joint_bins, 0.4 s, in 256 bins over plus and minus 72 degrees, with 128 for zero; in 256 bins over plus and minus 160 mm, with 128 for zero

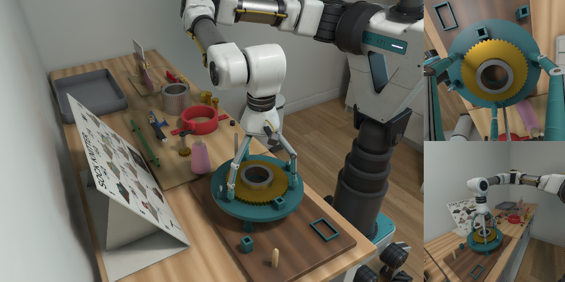R joints 111 28 -102 104 -80 82 -56, 475 -10 103, 1 0 -100, 64 -77 1, 166, tips 0 -90 199, 77 45 200, -77 45 200. Torso joints 255. Base. Camera 863 452 648, -41 -70 -58, -85 53 -5

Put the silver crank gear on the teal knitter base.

129 128 130 127 130 130 127 242 128 128 128 128 128 128 128 128 128 128 128 128 128
